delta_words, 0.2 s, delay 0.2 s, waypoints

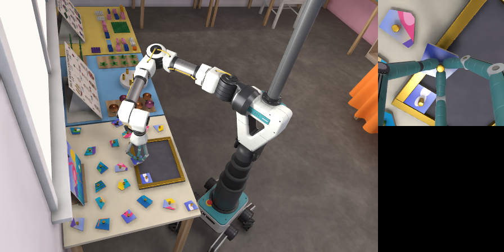R -66 1264 940, 0 100 1, 90 0 43, 8, tips 0 -11 199, 8 5 199, -9 5 199. Base. Camera 1328, 11 72 69, 99 -16 0

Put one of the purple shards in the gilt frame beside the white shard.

R right 45 down 10 near 35 cw 12 close 8t500508497i490495496m510493495 B500500500
